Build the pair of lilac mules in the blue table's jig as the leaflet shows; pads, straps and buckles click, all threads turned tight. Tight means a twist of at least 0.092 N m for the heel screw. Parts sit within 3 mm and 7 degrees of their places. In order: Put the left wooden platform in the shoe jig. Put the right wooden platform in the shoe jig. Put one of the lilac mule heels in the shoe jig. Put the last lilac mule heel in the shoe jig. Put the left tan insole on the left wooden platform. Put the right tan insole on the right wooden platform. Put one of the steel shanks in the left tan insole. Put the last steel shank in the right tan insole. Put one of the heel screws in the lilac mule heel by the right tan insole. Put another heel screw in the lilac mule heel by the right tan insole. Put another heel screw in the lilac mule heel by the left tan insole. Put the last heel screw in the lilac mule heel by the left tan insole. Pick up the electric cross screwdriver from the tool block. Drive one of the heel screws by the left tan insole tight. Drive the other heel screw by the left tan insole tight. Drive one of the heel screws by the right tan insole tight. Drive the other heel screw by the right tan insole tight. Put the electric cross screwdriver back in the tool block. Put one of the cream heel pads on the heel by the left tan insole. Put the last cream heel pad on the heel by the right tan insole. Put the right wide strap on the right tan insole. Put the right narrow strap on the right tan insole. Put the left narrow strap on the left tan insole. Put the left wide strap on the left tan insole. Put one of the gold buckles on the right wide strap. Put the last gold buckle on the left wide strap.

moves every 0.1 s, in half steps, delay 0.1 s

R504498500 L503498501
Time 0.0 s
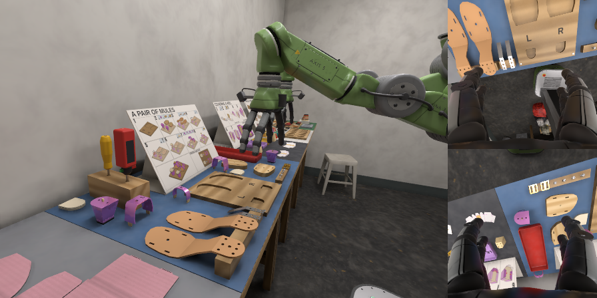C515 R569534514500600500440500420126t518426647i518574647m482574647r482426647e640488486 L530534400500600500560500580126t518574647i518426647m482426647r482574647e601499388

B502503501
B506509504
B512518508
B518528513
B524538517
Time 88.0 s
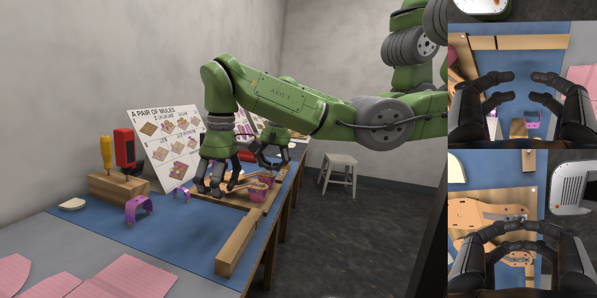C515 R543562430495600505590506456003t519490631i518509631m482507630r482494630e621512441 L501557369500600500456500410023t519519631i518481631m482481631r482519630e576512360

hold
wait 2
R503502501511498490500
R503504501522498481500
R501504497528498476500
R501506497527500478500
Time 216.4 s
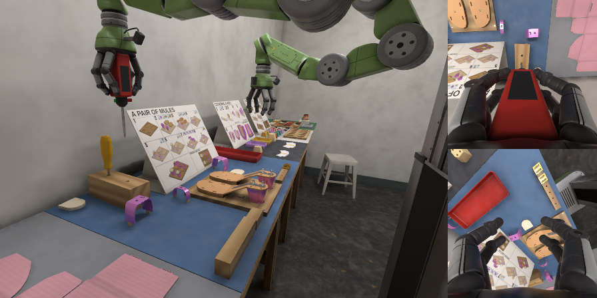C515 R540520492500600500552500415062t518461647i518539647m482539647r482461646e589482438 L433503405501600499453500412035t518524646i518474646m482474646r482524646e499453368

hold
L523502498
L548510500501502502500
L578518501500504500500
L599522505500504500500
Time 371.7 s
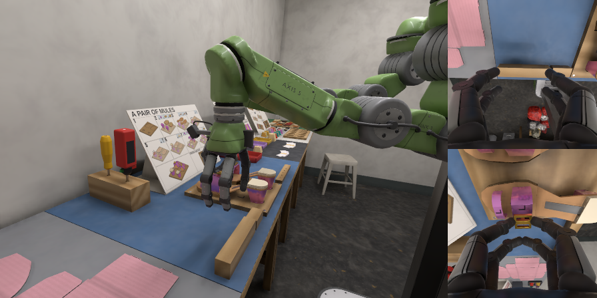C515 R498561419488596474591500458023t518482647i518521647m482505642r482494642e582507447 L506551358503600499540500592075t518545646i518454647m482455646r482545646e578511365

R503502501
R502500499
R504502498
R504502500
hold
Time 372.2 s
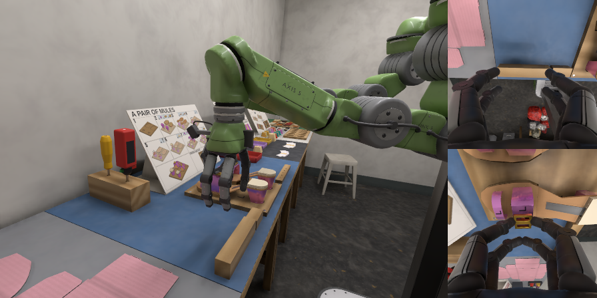C515 R498562418488596474591500458023t518482647i518521646m482505642r482494642e582507447 L506551358502600499540500592075t518545646i518454647m482455646r482545646e578511365

hold
Rt500510497i500486496m500495498r500505498
R504498503t500501500i500500501m500499500r500501500
Rt500499500i500501500m500501500r500499500
R503494501t500499500i500501500m500501500r500498500
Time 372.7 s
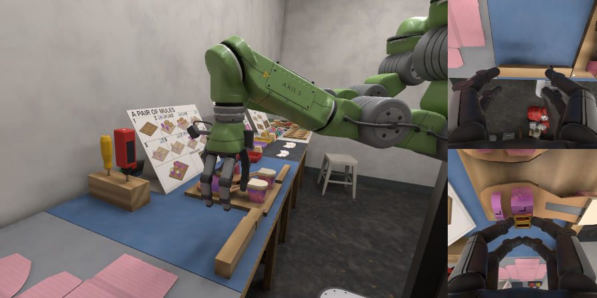C515 R498562419488596474591500458026t518481648i518522647m482506642r482493642e582507447 L506551358503600499540500592075t518545646i518454647m482455646r482545646e578512365

R504484498502500499500t500498499i500501499m500502499
R504476498t500498500i500502500m500503500r500497500
R504480498t500492499i500508499m500514502r500488502
Rt500494500i500506500m500516504r500485504
Ri500503500m500514504r500486504
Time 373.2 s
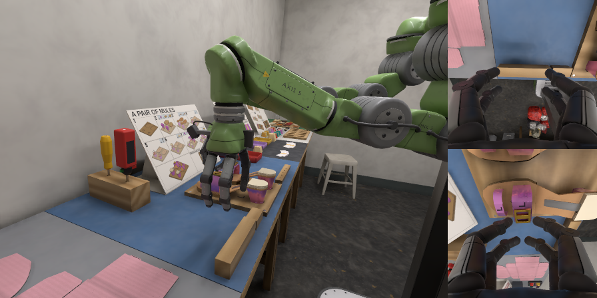C515 R498559418488596475591500458037t518475647i518527647m482514643r482486643e582505446 L506551358502600499540500592075t518545646i518454647m482455646r482545646e578511365

Ri500499500m500509502r500491502
Rt500504500i500497500m500499501r500501501
R504498500502502499500t500509500i500492500m500492501r500509501
Rt500513499i500488500m500489500r500511500
Rt500511500i500488500m500493500r500505500
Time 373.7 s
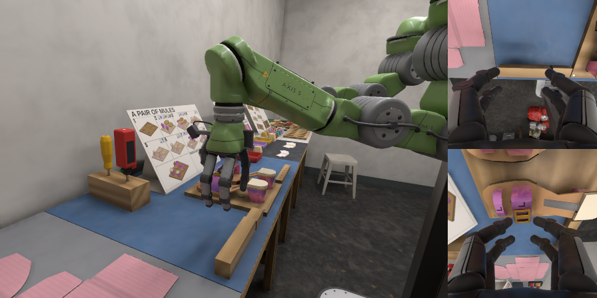C515 R498559418489596475590500457029t518479647i518524647m482520647r482480647e582505446 L506551358503600499540500592075t518545646i518454647m482455646r482545646e578511365

R504500503t500506500i500493500m500494500r500506500
Rt500503500i500495500
R504500503t500504498i500495498m500494498r500506498
R503500501t500511495i500485493m500485493r500515493
R504502500t501500500i500498500m500500501r500500499
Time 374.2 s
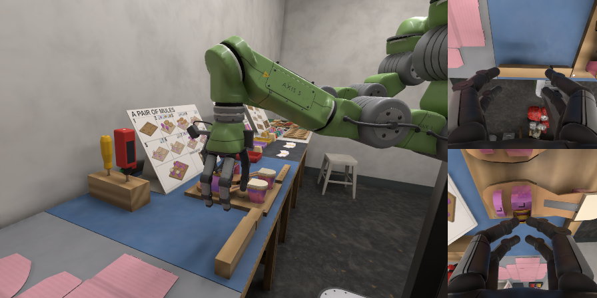C515 R498559418489596476590500457007t518489646i518512646m482511646r482489646e582505446 L506551358503600499540500592075t518545646i518454647m482455646r482545646e578511365

R504504500t500496502i500502502m500504502r500496502
R504508500
R505512502t500498501
R505518502t500498501i500502501
R508524503500500500500i500503501
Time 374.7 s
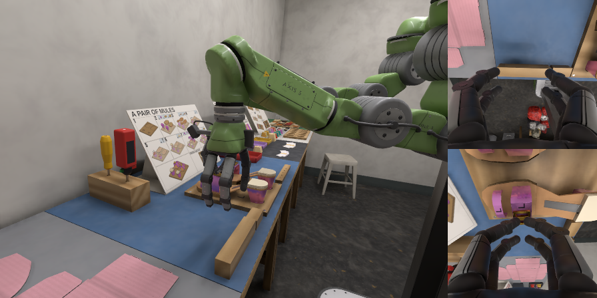C515 R498560418488596476590500457005t518490646i518510646m482512647r482488647e582506446 L506551358502600499540500592075t518545646i518454647m482455646r482545646e578511365

R508530503i500503502
R510534502t500497502
R510538502i500504502
Rt501496502i500505503
R510538502
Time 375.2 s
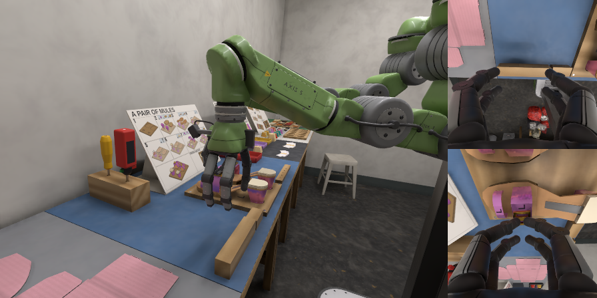C515 R498561418486596476590502457004t518490645i518510645m482512647r482488647e582507446 L506551358502600499540500592075t518545646i518454647m482455646r482545646e578512365

R510538502t501495503i500506504
Ri500507504
Rt501495503
R508534503t501490503i500512504m500504500r500496500
R505518502t502482503i500520504m500510500r500490500
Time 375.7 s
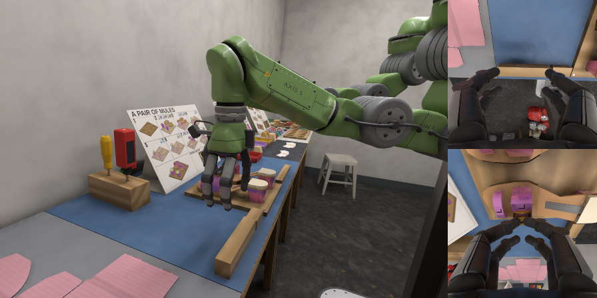C515 R498561418487596477590502457004t518490645i518509645m482512647r482488647e582507446 L506551358502600499540500592075t518545646i518454647m482455646r482545646e578512365

R504502503t502474502i500529503m500515500r500486500
R504494503t501466501i500537502m500517500r500483500
R504488500t500481499i500543499m500518500r500482500
R504480500t499490499i500523498m500518500r500482500
R509474505t499499500i500503499
